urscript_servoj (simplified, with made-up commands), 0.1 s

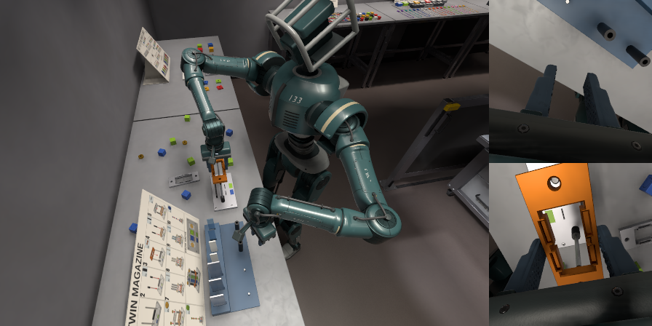R joints 108 18 -116 107 -79 67 12, 396 -39 174, 1 -1 -100, 94 -34 1, 58. L joints 67 64 -68 111 81 -95 -134, 420 302 176, 0 0 -100, 1 -100 0, 32. Torso joints 499. Base. Camera 626 581 919, -33 -58 -74, -86 51 -1
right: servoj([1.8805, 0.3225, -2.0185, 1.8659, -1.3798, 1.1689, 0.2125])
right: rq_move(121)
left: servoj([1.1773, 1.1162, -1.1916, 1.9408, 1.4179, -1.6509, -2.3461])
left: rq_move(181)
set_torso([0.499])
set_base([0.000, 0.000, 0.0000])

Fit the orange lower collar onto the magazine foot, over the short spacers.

right: servoj([1.8687, 0.3240, -2.0197, 1.8614, -1.3781, 1.1635, 0.2061])
right: rq_move(141)
set_base([0.000, 0.000, -0.0001])
